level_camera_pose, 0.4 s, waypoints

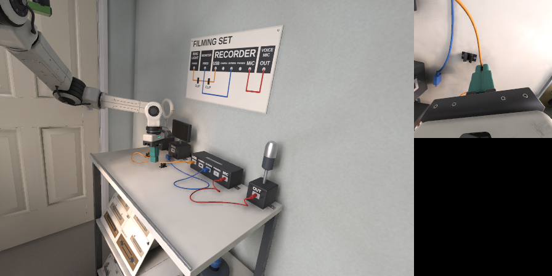R -202 343 837, 8 100 -4, -39 0 -92, 4. Base. Camera 383, 3 25 97, 99 -12 0
R449586459508600496461500408004 B500500500

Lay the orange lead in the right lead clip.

R452586467502600498436500423004
